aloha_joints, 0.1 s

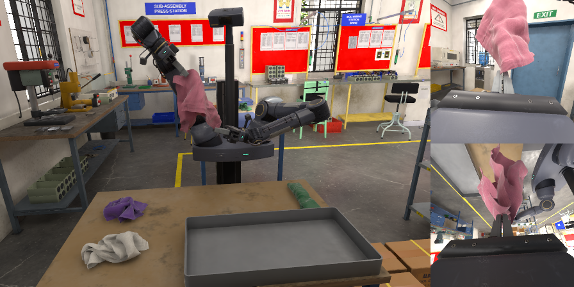R joints 13 18 15 46 19 115 99, 446 -240 583, 0 66 -75, -100 -1 0, 3. L joints 24 71 50 126 -58 -50 -35, 404 -120 334, 36 -88 31, -92 -38 0, 2. Torso joints 579. Base. Camera 1583 -213 665, -95 7 -32, 8 100 -3
[0.420, 1.237, 0.875, 2.198, -1.005, -0.865, -0.613, 0.02, 0.227, 0.322, 0.259, 0.796, 0.328, 2.007, 1.726, 0.02, 0.579, 0.000, 0.000, 0.000]

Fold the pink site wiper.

[0.435, 1.161, 0.900, 2.212, -0.974, -0.803, -0.567, 0.00, 0.239, 0.319, 0.256, 0.808, 0.333, 2.001, 1.713, 0.00, 0.579, 0.000, 0.000, -0.001]
